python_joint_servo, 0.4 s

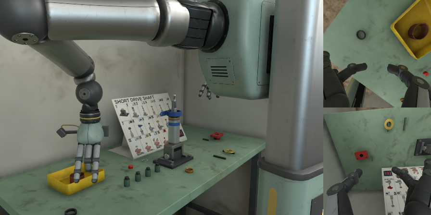R joints 125 47 -133 99 -70 20 30, 542 -336 268, 1 0 -100, -30 95 0, 70, tips 0 -45 144, 23 102 129, 0 43 145, -23 103 129. L joints 109 91 -132 132 -72 -16 -79, 303 406 113, 1 0 -100, 88 -47 1, 43, tips 0 31 129, 23 -103 129, 0 -29 130, -23 -98 133. Torso joints 750. Base. Camera -437 635 423, 83 -54 -16, -55 -84 0
right.servo_j([2.175, 0.814, -2.315, 1.733, -1.220, 0.346, 0.529])
right.gripper.move(0.070)
right.move_thumb(0.000, -0.045, 0.144)
right.move_index(0.023, 0.102, 0.129)
right.move_middle(0.000, 0.043, 0.145)
right.move_ring(-0.023, 0.103, 0.129)
left.servo_j([1.902, 1.581, -2.301, 2.297, -1.254, -0.272, -1.387])
left.gripper.move(0.043)
left.move_thumb(0.000, 0.031, 0.129)
left.move_index(0.023, -0.103, 0.129)
left.move_middle(0.000, -0.029, 0.130)
left.move_ring(-0.023, -0.098, 0.133)
torso.move(0.750)
base.move(0.000, 0.000, 0.000)

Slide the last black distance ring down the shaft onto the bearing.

right.servo_j([2.173, 0.812, -2.315, 1.731, -1.219, 0.345, 0.529])
right.move_index(0.023, 0.103, 0.129)
right.move_ring(-0.023, 0.102, 0.129)
left.servo_j([1.569, 1.695, -2.124, 2.112, -1.075, -0.268, -1.599])
left.move_ring(-0.023, -0.101, 0.130)
